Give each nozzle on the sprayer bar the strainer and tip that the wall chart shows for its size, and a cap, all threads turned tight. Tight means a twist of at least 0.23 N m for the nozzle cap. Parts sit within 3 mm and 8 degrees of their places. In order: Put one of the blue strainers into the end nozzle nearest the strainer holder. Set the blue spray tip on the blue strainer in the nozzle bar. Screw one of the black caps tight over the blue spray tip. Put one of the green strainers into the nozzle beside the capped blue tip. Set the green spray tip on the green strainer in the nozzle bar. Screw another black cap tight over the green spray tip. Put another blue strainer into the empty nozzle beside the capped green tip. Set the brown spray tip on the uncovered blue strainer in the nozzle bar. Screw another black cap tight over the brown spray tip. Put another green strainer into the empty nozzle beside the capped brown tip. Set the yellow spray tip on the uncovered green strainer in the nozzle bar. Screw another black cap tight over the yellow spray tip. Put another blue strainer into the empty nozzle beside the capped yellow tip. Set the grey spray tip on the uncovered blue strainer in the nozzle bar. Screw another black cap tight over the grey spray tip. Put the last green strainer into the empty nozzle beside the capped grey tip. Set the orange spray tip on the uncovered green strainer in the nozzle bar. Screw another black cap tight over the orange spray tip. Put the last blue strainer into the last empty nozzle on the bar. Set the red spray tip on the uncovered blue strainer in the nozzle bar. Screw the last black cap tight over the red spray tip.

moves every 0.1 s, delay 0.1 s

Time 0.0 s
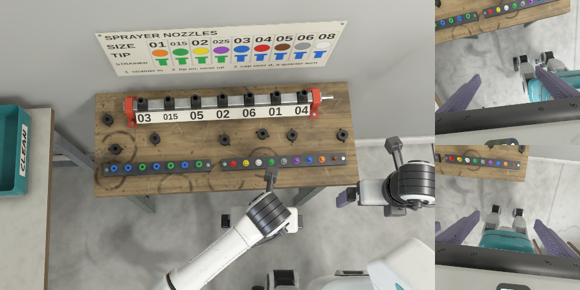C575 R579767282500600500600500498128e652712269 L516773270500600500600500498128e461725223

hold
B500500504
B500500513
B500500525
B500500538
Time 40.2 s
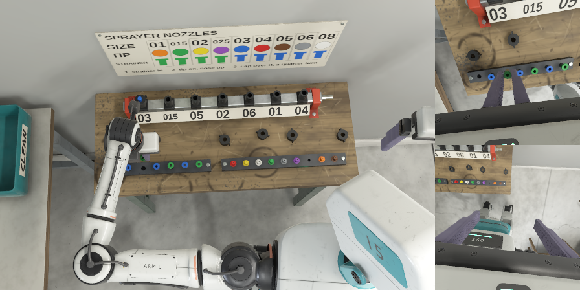C575 R595731306500600500600500493128e653699274 L440829326500600500600500504018e428765250

L518474541
L518476542
L518479544e514486544
L519481545e517484543
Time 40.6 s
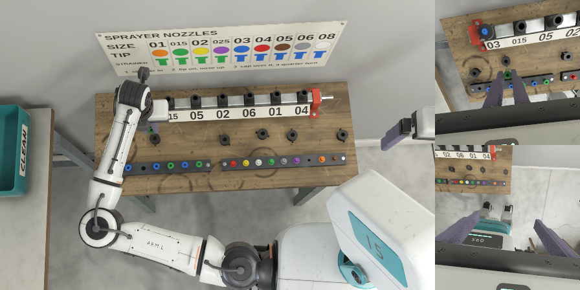C575 R595731306500600500600500493128e653699274 L448818344500600500600500504018e431761269

L519484544
L518490541
L514500533
L509508523
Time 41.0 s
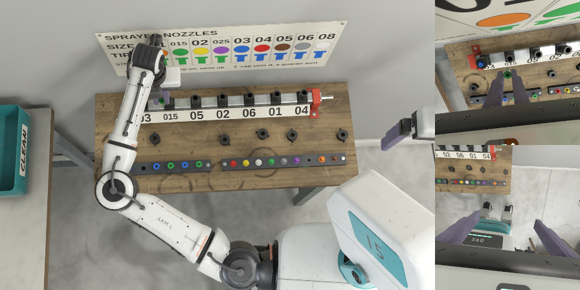C575 R595731306500600500600500493128e653699274 L456812363500600499600500504018e439755289

L504511512
L501511503
L500507500
hold
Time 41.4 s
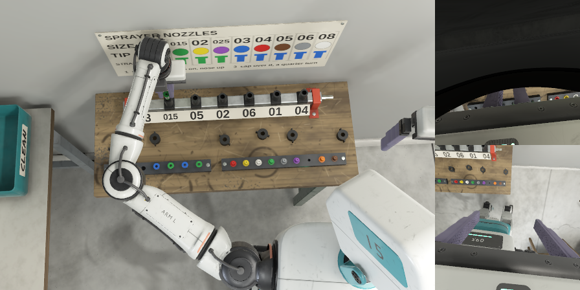C575 R595731306500600500600500493128e653699274 L457817367500600500600500504018e443756294

hold
hold
L500503499
L500507499
L500513500
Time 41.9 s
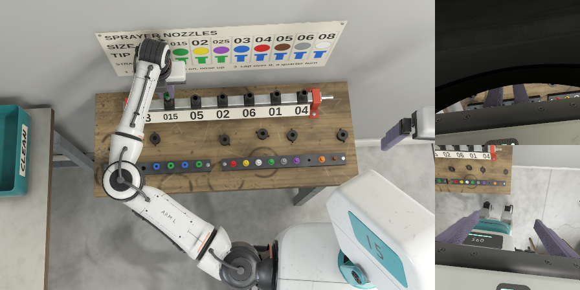C575 R595731306500600500600500493128e653699274 L457818367500600500600500504018e443757294

L500516500
L500517500
L499515500
L499509500
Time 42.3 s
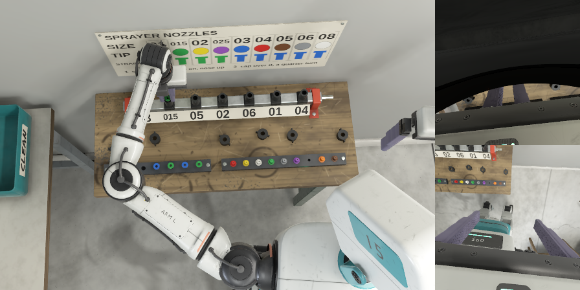C575 R595731306500600500600500493128e653699274 L457824367500600500600500504018e442759294

hold
L500500500
hold
L500500500500500500510
L500500500500500500508
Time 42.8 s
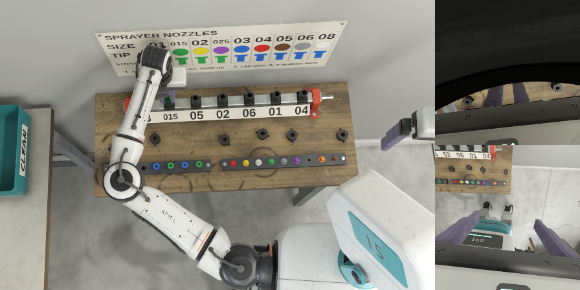C575 R595731306500600500600500493128e653699274 L457826367500600500600500504018e442760293

hold
hold
L500499500
L500493500
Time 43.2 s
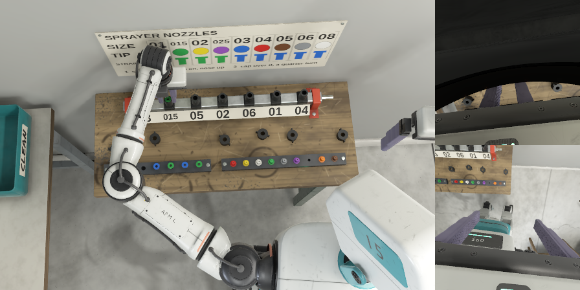C575 R595731306500600500600500493128e653699274 L457826367500600500600500504026e442760293

L501485500
L505476498500498499500e501490501
L511471494500496499500e500488499
L522471487500495500500e498489495
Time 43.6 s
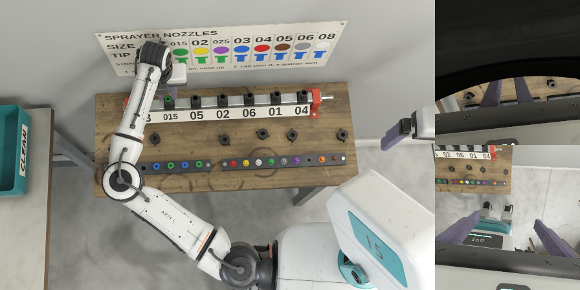C575 R595731306500600500600500493128e653699274 L459818367500600500600500506026e442757293

L533476480500495501500
L541485476499495500500
L544494475499495499500
L544501475499495500500
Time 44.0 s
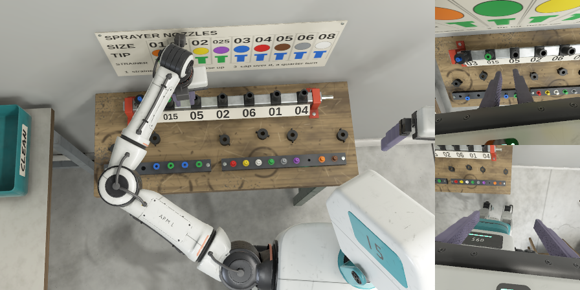C575 R595731306500600500600500493128e653699274 L474809358500600500599500514026e441754291

L544506474499496500500
L545509474499496499500e503497504
L545511475500495499500
L544513476500495499500
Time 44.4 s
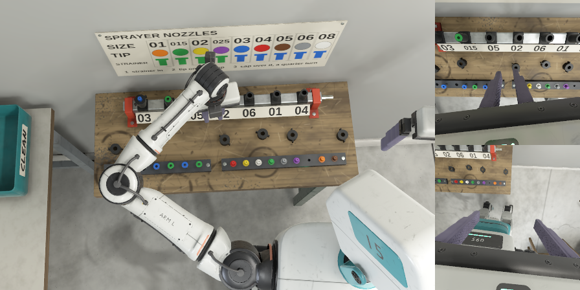C575 R595731306500600500600500493128e653699274 L493812347499600500598501521026e442754292

L543516476499495499500
L542518476499495499500
L541520476500495499500
L540523477500496499500
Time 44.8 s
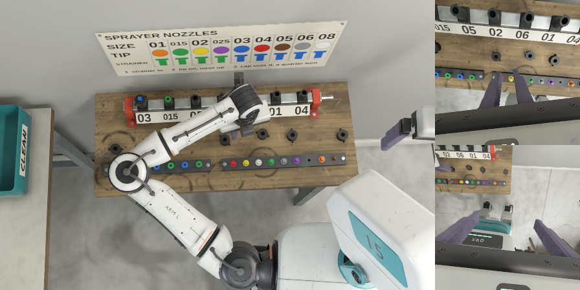C575 R595731306500600500600500493128e653699274 L512819337500600500596500528026e446754298

L538525478499496499500e521504521
L536529479499495500500e521504521
L532532481500495500500
L524533486500495499500
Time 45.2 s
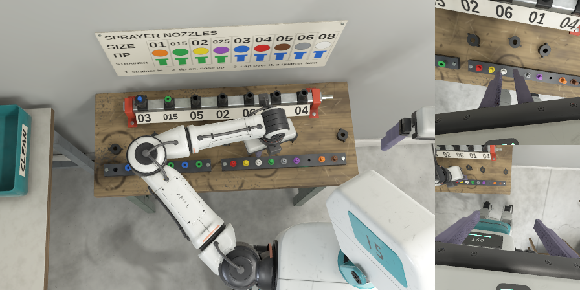C575 R595731306500600500600500493128e653699274 L528831327499600500594501535026e455756307

L514531492500496499500
L506526497500497499500
L502519499
L500510500
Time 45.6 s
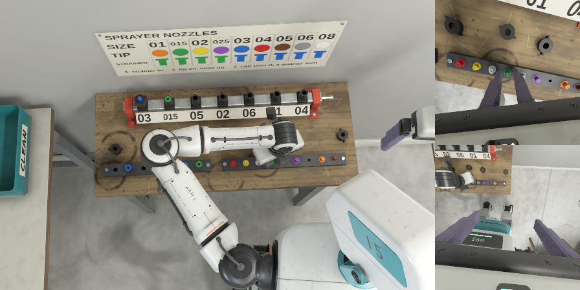C575 R595731306500600500600500493128e653699274 L534844324500600500592500540026e461762312

hold
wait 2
L500500500500500500481
hold
hold
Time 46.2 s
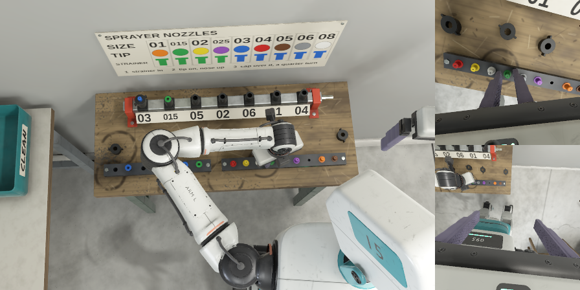C575 R595731306500600500600500493128e653699274 L534845324500600500592500540026e461763312

hold
hold
hold
L500495500
L500487500
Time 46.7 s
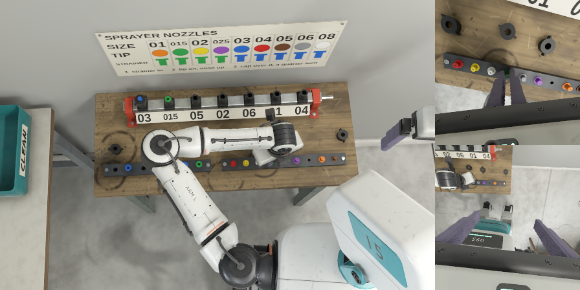C575 R595731306500600500600500493128e653699274 L534845324500600500592500540011e461763312

L494479503
L483476509
L473475516
L464477521e475490478
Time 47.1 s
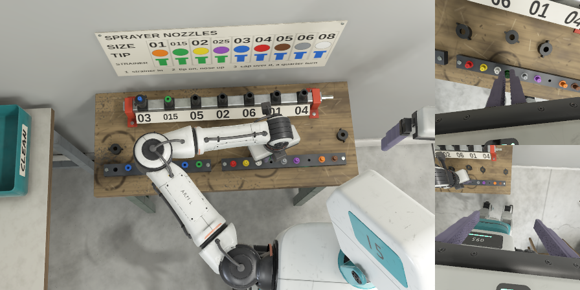C575 R595731306500600500600500493128e653699274 L529836327500600500592500540011e457760310

L460480524e476492477
L458482525e478494477
L457484524e482496479
L456485525
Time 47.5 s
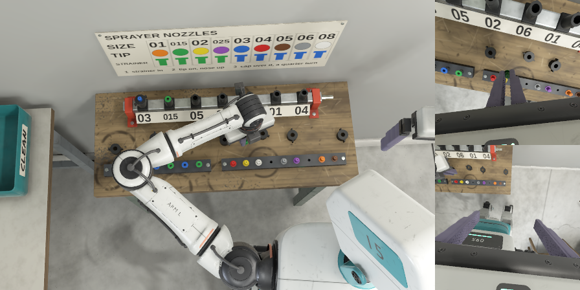C575 R595731306500600500600500493128e653699274 L511827337501600500592499540011e447757300

L457486525
L457487525
L456487525
L456488526
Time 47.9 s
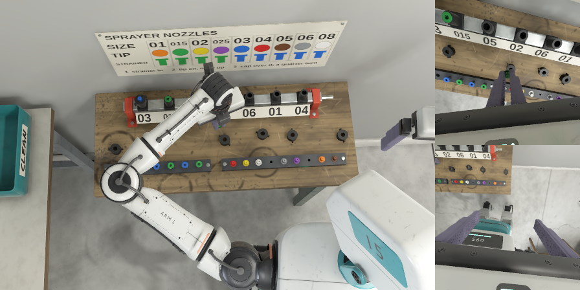C575 R595731306500600500600500493128e653699274 L492821348501600499592500540011e442756293

L456490526
L456491526e499495497
L456493525
L458496525
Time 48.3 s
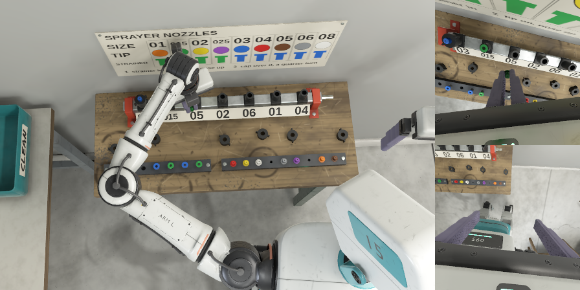C575 R595731306500600500600500493128e653699274 L473817359501600499592499540011e441756291

L464501521
L472507516
L483511510
L494512504
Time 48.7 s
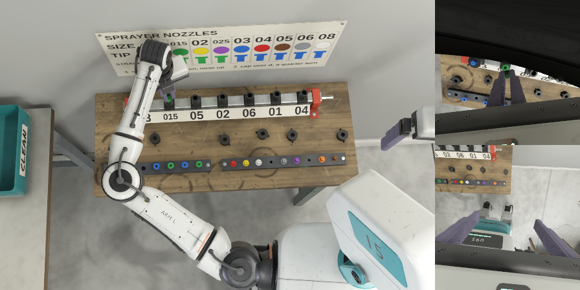C575 R595731306500600500600500493128e653699274 L458818366501600499592500540011e442756293

L499508502
L500504500
hold
hold
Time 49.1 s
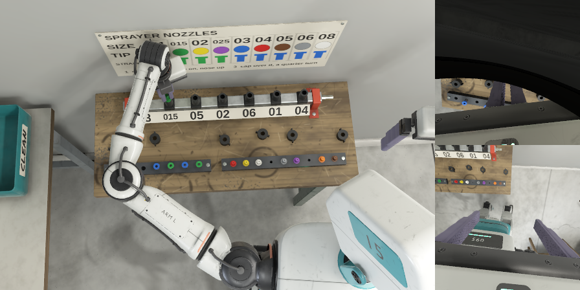C575 R595731306500600500600500493128e653699274 L457821367500600500592500540011e442757294

hold
L500502500
L500505500
L500507500
L500507501
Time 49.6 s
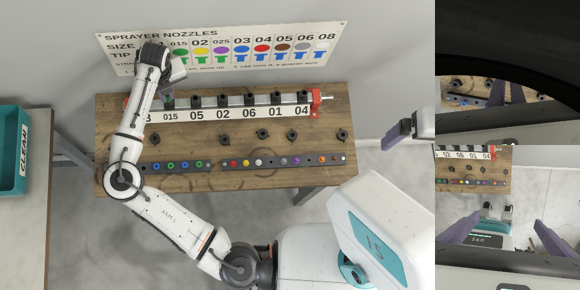C575 R595731306500600500600500493128e653699274 L457822367500600500592500540011e442758294

L500505501
hold
hold
L500500499500500500511
hold
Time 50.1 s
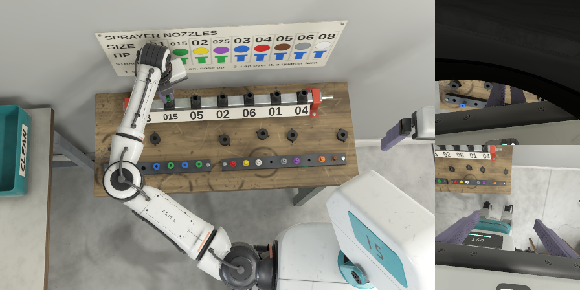C575 R595731306500600500600500493128e653699274 L457824367500600500592500540011e442758294

L500500500
hold
hold
hold
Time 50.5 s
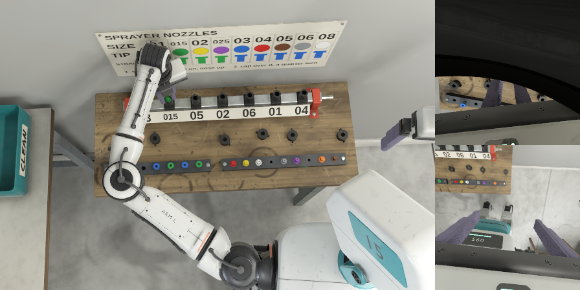C575 R595731306500600500600500493128e653699274 L457824367500600500592500540022e442758294

L500499500
L500491500
L499482498500499500528
L490482488500492500500
L479488476500485500500
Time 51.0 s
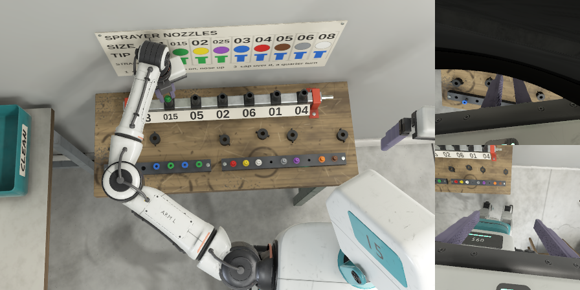C575 R595731306500600500600500493128e653699274 L457819366500600500591500541022e442757293

L468500469500482500500
L462510468500481500500
L460517470500481500500
L460520472500481500500
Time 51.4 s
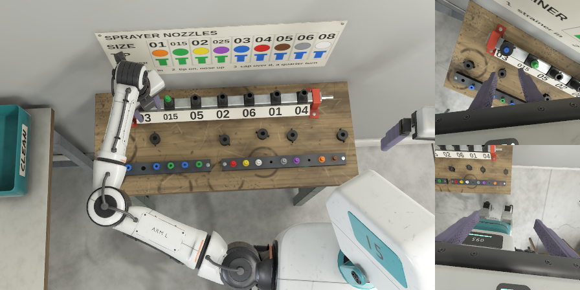C575 R595731306500600500600500493128e653699274 L442820353500600500576500565050e435759280

L460523473499481500500
L461525475500481500500
L463527476500481500500
L467529479500481500500
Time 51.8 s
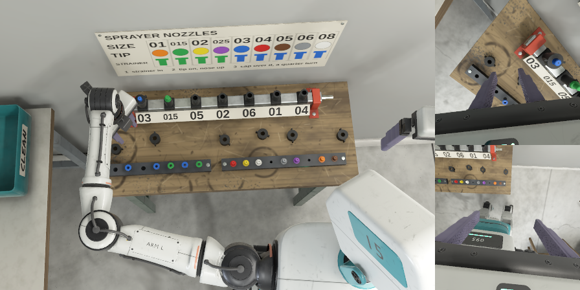C575 R595731306500600500600500493128e653699274 L425830342500600500554499584050e430763268

L475528485500481500500
L484525490500482501500
L492520495500489501500
L498515499
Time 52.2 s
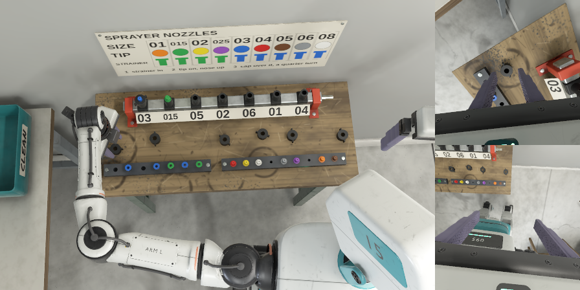C575 R595731306500600500600500493128e653699274 L416842335500600500530500595050e429765262

L501507501500500500500
L501502500
hold
hold
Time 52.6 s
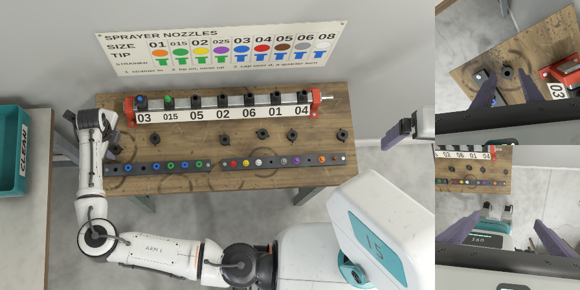C575 R595731306500600500600500493128e653699274 L416845335500600500529500596050e429765262

L500510500
L499518500500500500473
L499514500
hold
